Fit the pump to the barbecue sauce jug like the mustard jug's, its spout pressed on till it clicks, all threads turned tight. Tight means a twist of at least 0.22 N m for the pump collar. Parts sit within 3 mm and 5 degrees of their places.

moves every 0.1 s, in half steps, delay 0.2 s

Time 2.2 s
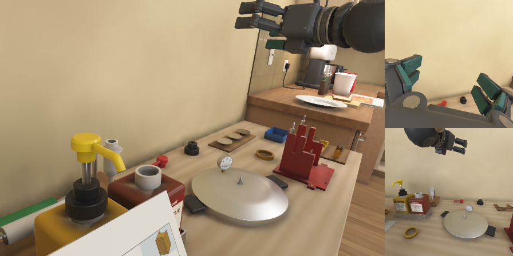C518 R534490409435507576575526561112e653429433

hold
R486502496499498498500
R467504491496496493500
R443516484492492486500
R425530480487486482500
R419542479486484478500
R420546481485482474500
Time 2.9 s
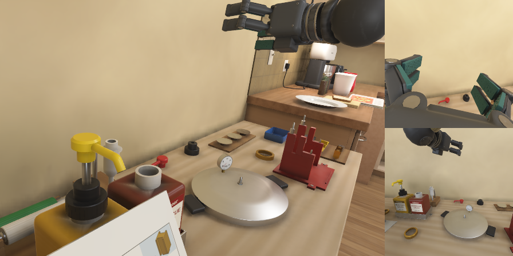C518 R525493406433515573574523563112e648430432

R426546479486480471500
R431544479487478473500
R435542482485478474500
R437544482486478471500
R437544482489478472500
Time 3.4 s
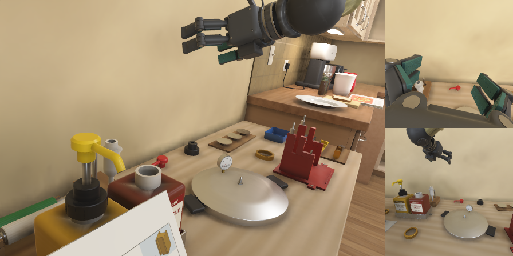C518 R504505401429541557567515573112e636434432

R439544481489478472500
R440546483489478472500
R441546485489478472500
R438546484490478474500
R437548482492478473500
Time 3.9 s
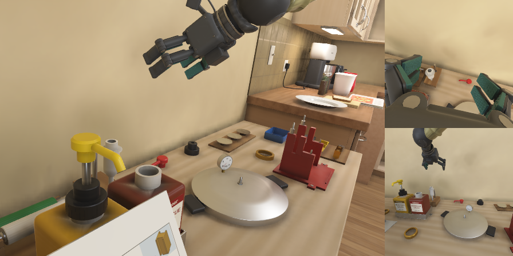C518 R486519396435567536553506585112e622440431

R435552482492478473500
R435554482492478474500
R438552484494482478500
R449544487497486483500
R464536488499490489500
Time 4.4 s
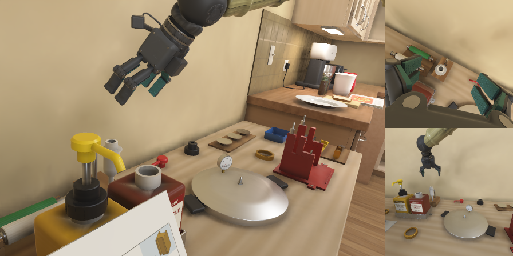C518 R469532392447582520538501593112e607449429

R478532494499494494500
R490528499
R497524499
R502516499
R502506499
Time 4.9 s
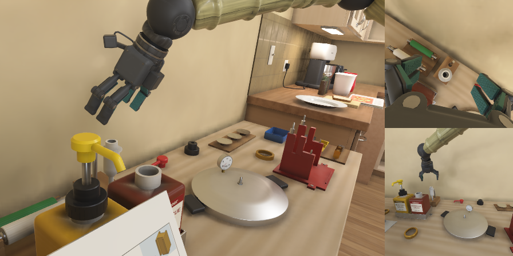C518 R462542390453587516532500595112e596458427

hold
hold
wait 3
R492508502500500500482
R487518505500500500461
R486528503
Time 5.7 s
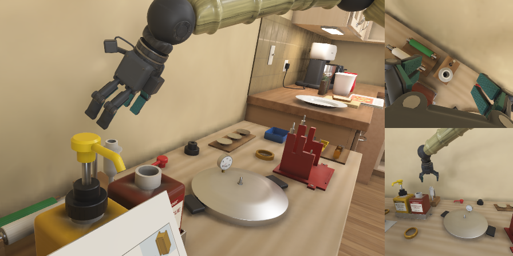C518 R462544391453587516532500595111e595459427

R490532503500500500461
R497534502
R498534501500500500492
R500528500
R500518500500500500486
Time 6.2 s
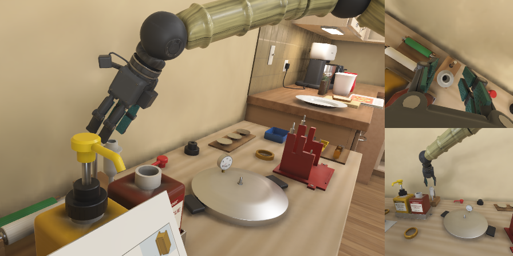C518 R459553391453587516532500595050e592464427

R500510500
hold
hold
R502500499500500500464
hold
